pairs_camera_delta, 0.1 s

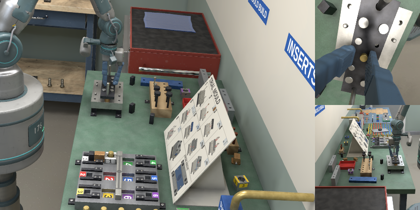R -209 -95 1926, -10 87 49, -99 -7 -9, 23. Base. Camera 967, 11 -87 -48

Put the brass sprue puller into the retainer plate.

position x=-1 y=+0 z=+0 | base forward=+0 left=+0 turn_left=+0.0
